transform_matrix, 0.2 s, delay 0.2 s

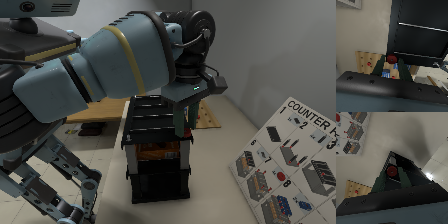R 616 -232 1069, 0 1 -100, -68 -73 -1, 35. L 575 8 1069, 0 0 -100, -100 -8 0, 35. Base. Camera 602 -588 1307, -7 87 -48, 100 7 -2
right matrix: 0.735 -0.678 0.001 0.616 -0.678 -0.735 0.007 -0.232 -0.005 -0.006 -1.000 1.069; gripper: 0.035
left matrix: 0.078 -0.997 0.002 0.575 -0.997 -0.078 0.004 0.008 -0.003 -0.003 -1.000 1.069; gripper: 0.035
base: 0.000 0.000 0.000

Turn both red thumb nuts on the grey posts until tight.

right matrix: 0.788 -0.615 0.000 0.616 -0.615 -0.788 0.008 -0.232 -0.005 -0.006 -1.000 1.062
left matrix: 0.159 -0.987 0.002 0.575 -0.987 -0.159 0.004 0.008 -0.003 -0.003 -1.000 1.063
